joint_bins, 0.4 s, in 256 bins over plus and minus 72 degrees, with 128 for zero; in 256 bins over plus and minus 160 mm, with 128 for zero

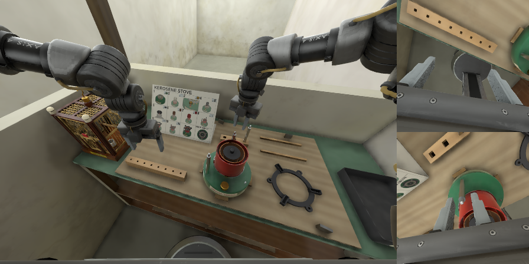R joints 122 17 -127 93 -61 29 20, 564 -184 259, 0 0 -100, -60 -80 0, 30. L joints 123 27 -115 124 -67 20 -1, 440 189 260, 0 0 -100, -8 -100 0, 97. Torso joints 754. Base. Head 0 45. Camera 131 0 652, 70 0 -71, 0 -100 0

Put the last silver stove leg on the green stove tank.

117 132 126 108 123 127 45 70 128 128 128 128 128 128 128 224 128 128 128 128 128 128
